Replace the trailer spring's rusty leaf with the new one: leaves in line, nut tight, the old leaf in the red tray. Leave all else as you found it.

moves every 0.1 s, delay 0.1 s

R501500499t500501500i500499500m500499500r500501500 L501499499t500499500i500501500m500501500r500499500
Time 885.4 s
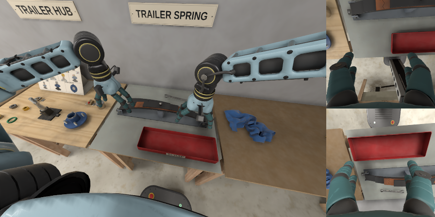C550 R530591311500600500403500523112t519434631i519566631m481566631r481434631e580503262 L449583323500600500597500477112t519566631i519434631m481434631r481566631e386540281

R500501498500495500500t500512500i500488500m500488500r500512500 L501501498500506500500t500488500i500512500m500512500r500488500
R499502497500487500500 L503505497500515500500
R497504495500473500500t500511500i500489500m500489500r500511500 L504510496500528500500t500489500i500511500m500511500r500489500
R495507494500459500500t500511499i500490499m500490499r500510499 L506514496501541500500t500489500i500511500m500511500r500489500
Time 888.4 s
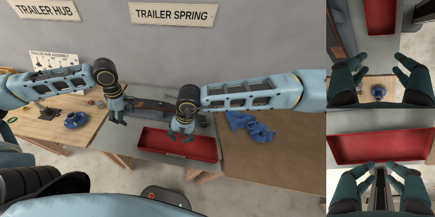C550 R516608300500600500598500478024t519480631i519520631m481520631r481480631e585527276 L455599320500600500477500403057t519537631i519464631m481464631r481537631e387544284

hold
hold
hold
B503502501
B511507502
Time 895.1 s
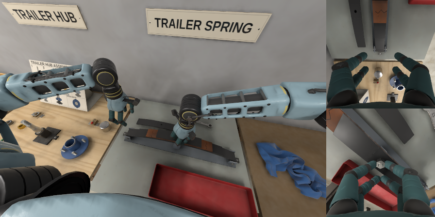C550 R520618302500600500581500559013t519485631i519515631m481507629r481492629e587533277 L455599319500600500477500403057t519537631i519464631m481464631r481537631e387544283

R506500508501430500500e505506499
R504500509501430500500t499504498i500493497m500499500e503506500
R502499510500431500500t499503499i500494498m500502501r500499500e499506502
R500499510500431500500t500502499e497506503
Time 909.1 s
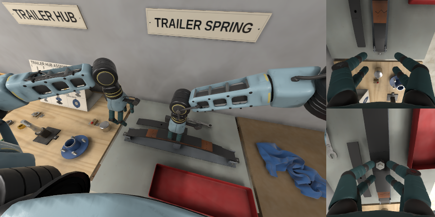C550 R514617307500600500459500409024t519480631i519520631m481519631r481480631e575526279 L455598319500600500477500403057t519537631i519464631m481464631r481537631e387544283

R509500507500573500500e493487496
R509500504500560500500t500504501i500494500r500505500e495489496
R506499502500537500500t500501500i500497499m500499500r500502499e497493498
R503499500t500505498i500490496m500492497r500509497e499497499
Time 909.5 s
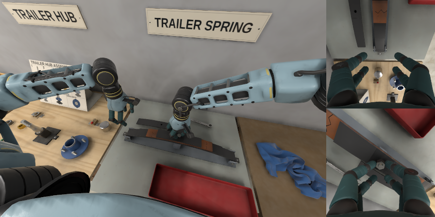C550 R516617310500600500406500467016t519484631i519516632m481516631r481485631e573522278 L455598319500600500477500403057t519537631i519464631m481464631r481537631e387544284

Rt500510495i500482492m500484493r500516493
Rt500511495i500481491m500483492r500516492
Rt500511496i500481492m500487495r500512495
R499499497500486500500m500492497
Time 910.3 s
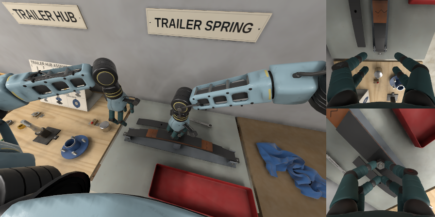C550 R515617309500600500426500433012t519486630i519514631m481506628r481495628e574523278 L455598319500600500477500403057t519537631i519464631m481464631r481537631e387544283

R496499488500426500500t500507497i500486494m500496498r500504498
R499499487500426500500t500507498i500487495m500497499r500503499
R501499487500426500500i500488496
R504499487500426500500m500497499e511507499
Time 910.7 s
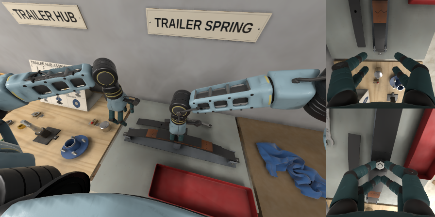C550 R513617305500600500506500400012t519485631i519513631m481507628r481494628e576527279 L455598319500600500477500403057t519537631i519464631m481464631r481537631e387544283

R506499488500427500500t500507498i500489496r500503499e511505498
R508499490500427500500t500506498i500490496m500498499r500502499
R510500491500426500500i500491497m500499500r500501500
R511500494500426500500t499505498i500492497m500501500r500500499
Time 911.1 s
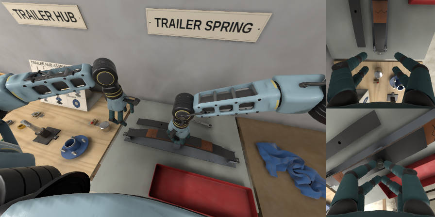C550 R515617302500600500582500442013t519485631i519513631m481507628r481494628e580530278 L455599319500600500477500403057t519537631i519464631m481464631r481537631e387544283

R512500496500426500500
R512499498500426500500i500493497r500499500e513506496
R512499501500426500500i500491497m500499500r500501500
R511499503500426500500t500506498i500489496m500497499r500503499
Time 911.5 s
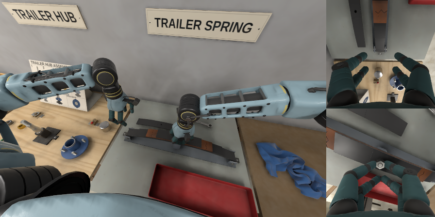C550 R519617301500600501596500529013t519485631i519514631m481508628r481493628e586533277 L455599319500600500477500403057t519537631i519464631m481464631r481537631e387544283

R510500505500426499500t500507498i500488495m500496499
R508500507500426500500
R506499509500426500500t500505498m500498499e501507501
R503499509500426500500i500489495r500502499
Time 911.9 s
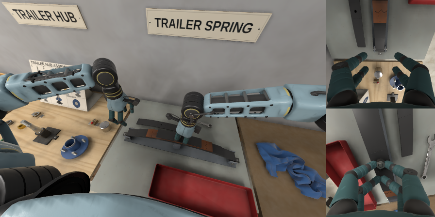C550 R522617303500600500547500588012t519486631i519514631m481507628r481494628e589536276 L455599319500600500477500403057t519537631i519464631m481464631r481537631e387544283

R501500510500426500500t500504499i500490496m500499500r500501500
R498500509500426500500m500499500
R496499509500426500500i500489496
R497499504500453500500t500502499i500494498m500499499
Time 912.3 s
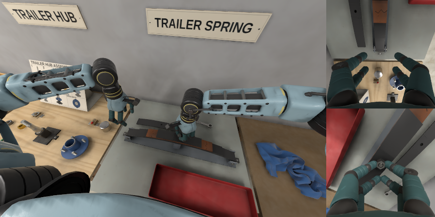C550 R522617308500600500451500587013t519486631i519515631m481508629r481493628e589538277 L455599319500600500477500403057t519537631i519464631m481464631r481537631e387544283

R501499498500501500500t500500499i500499500m500500499r500500499e499497500
R505500492501544500500t500498500i500502500m500502500r500498500
R506500489501566500500t500496500i500504500m500504500r500496500
R504500488500573500500t500496500m500504500r500496500
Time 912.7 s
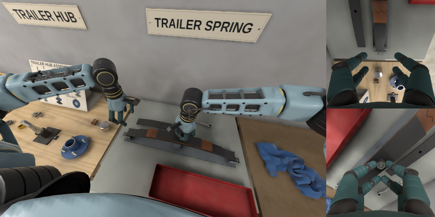C550 R522617307500600500454500589016t519485630i519517632m481509628r481492628e588539277 L455599319500600500477500403057t519537631i519464631m481464631r481537631e387544283

R501500488499574500500t500498500i500502499e500492498
R498499488500574500500r500498500
R496499488500574500500t500499500m500505501r500495501
R494499489500574500500m500506502r500493502
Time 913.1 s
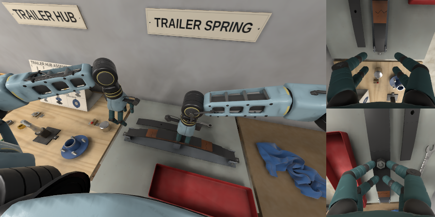C550 R522617303500600500540500592022t519482630i519520631m481512628r481489628e589536277 L455598319500600500477500403057t519537631i519464631m481464631r481537631e387544283

R492499491500574500500m500506502r500493502
R491500493500574500500t500499501m500505502r500495502e490492503
R489500496500574500500r500497501e487491504
R489500498500574500500r500498501e486491504
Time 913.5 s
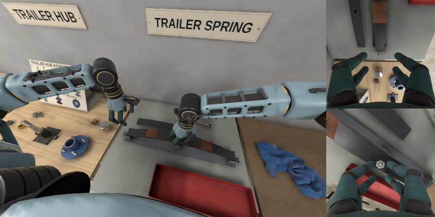C550 R519617301500600500597500525023t519480631i519520631m481518630r481482630e586533277 L455598319500600500477500403057t519537631i519464631m481464631r481537631e387544283

R489499501500574500500e486493504
R490499503500574500500e486492503
R491499506500574500500r500499500
R493500508500574500500
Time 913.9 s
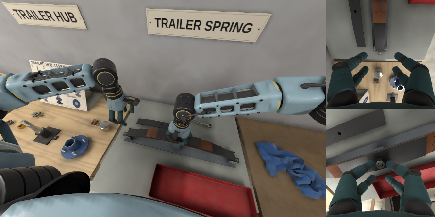C550 R515617302500600500580500440024t519480631i519520631m481519631r481481631e581530278 L455599319500600500477500403057t519537631i519464631m481464631r481537631e387544283

R495500509501574500500
R498499510501574500500
R501499510501574500500
R503499510500573500500e491490499
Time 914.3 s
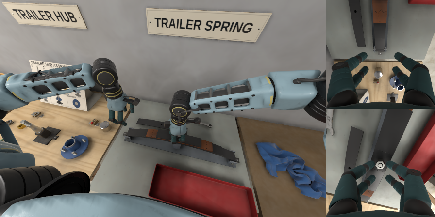C550 R513617305500600500502500400024t519480631i519520631m481519631r481480631e577528279 L455598319500600500477500403057t519537631i519464631m481464631r481537631e387544283

R505499510500573500500
R508500508500574500500t500506500i500496500m500495500r500505500
R509500506500574500500
R509500504500560500500i500496500r500505500
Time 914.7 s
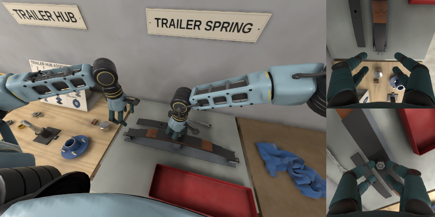C550 R515617309500600500423500436020t519483631i519518631m481518631r481482631e574524278 L455599319500600500477500403057t519537631i519464631m481464631r481537631e387544283

R506499502500536500500t500500499i500496500m500497500r500504500
R503499500501515500500t500505498i500494498m500494498r500506498
Rt500509496i500488495m500488495r500511495
Rt500511496i500486494m500487494r500513494
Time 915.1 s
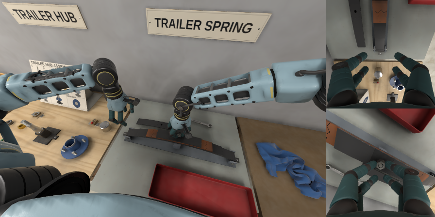C550 R517617310500600500403500474014t519485631i519516631m481512630r481488630e573522278 L455599319500600500477500403057t519537631i519464631m481464631r481537631e387544283

Rm500491496r500509496
R498499498500486500500r500505498
R495499496500462500500t500508498i500488496m500496499r500504499
R492499493500441500500i500489496m500497499r500503499
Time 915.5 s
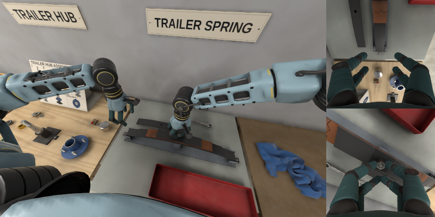C550 R516617310500600500406500466012t519487630i519515630m481506627r481493628e573522278 L455599319500600500477500403057t519537631i519464631m481464631r481537631e387544283

R492499491500430500500
R494499489500427500500t500507497i500491496m500499499r500501499
R496499487500426500500t500506498i500493498m500501500r500499500
R498499486500426500500t500505498i500495498m500502501r500498501e507509501
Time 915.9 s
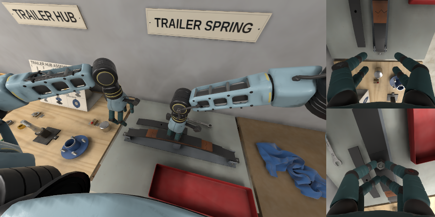C550 R513617307500600500462500407013t519486631i519515630m481507628r481493628e575526279 L455599319500600500477500403057t519537631i519464631m481464631r481537631e387544283

R501499486500426500500t499504498m500502501e508507500
R503499487500427500500
R506499487500427500500t500505498
R508500489500426500500t500507498i500494498m500498499r500502499
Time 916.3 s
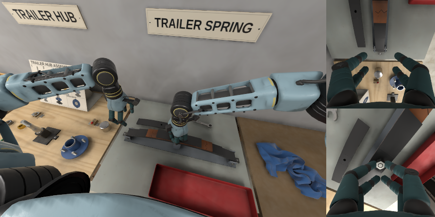C550 R514617303500600500549501413013t519485631i519515630m481508629r481491629e578528279 L455598319500600500477500403057t519537631i519464631m481464631r481537631e387544283

R510499491500426500500t500508497i500492497m500497498r500503498
R512499493500426499500m500496498r500504498
R513499495500426499500m500498499r500502499e513506496
R513500498500426500500e512505496
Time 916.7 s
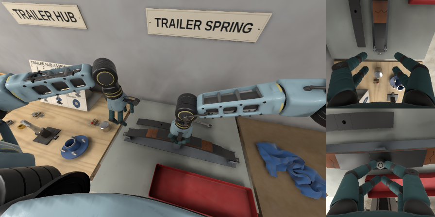C550 R517617301500600500599500484013t519486631i519515630m481507628r481493628e584532278 L455599319500600500477500403057t519537631i519464631m481464631r481537631e387544283

R513499501500426500500
R512499503500427500500
R510499505500427500500t500508497i500491496m500497499r500503499
R508499507500427500500
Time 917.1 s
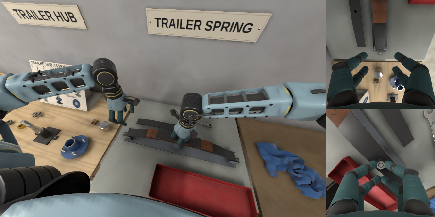C550 R521617302500600500574500567013t519486630i519515630m481507628r481493628e588534277 L455599319500600500477500403057t519537631i519464631m481464631r481537631e387544283

R506499509500426500500e501507501
R504499510500426500500e499506502
R501499511500426500500e497506503
R498499510501426500500e495507504
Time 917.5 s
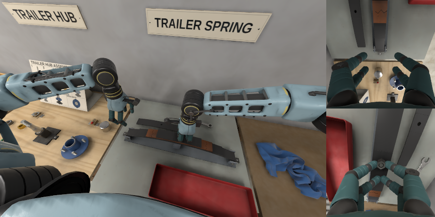C550 R522617305500600499494501600013t519487630i519516630m481507628r481493628e589537277 L455599319500600500477500403057t519537631i519464631m481464631r481537631e387544283

R496499509501426500500e495507504
R497499505500453500500t500503499i500495499m500499500r500501500
R501499499500500500500t500499500i500500501m500500499r500500499
R504499493500544500500t500498500i500502500m500502500r500498500
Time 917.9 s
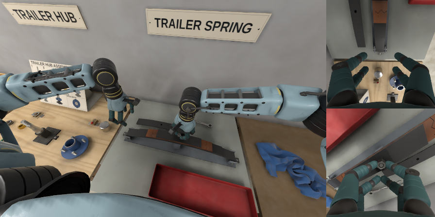C550 R521617308500600499429501570013t519487630i519516630m481507628r481493628e587539278 L455599319500600500477500403057t519537631i519464631m481464631r481537631e387544283

R506499489501566500500t500496500i500504500m500504500r500496500
R504500488500573500500e504491496
R502500487500574500500i500503500
R499500487500574500500t500498500i500501500m500505501r500496501
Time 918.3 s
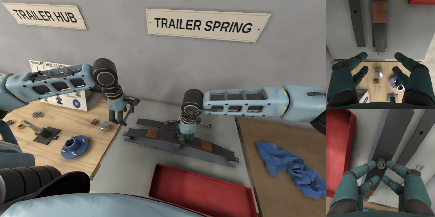C550 R522617306500600500485500599020t519483631i519519631m481510628r481490628e589538277 L455599319500600500477500403057t519537631i519464631m481464631r481537631e387544283

R496499488500574500500t500498500i500499500m500506502r500494502
R494500490500574500500i500499500m500507502r500493502
R492500491500574500500m500506502r500494502e492491502
R490500493500574500500
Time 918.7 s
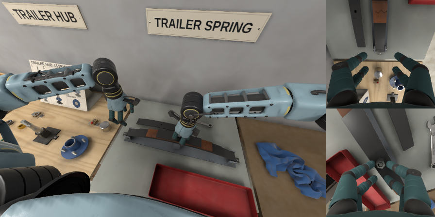C550 R521616302500600500568500573023t519481631i519520631m481515629r481485630e588535277 L455598319500600500477500403057t519537631i519464631m481464631r481537631e387544283

R489499495500574500500t500499500m500503501r500497501
R489499498500574500500
R489499501501574500500
R490500504501574500500e485493504
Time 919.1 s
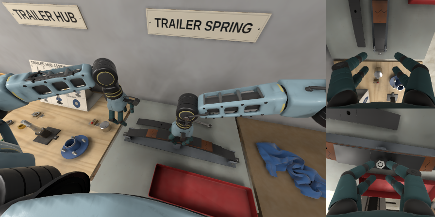C550 R517617301500600500598500481024t519480631i519520631m481519631r481481631e584532278 L455599319500600500477500403057t519537631i519464631m481464631r481537631e387544284

R491500506500574500500e485491503
R493499508500574500500
R495499509500574500500
R498499510500574500500
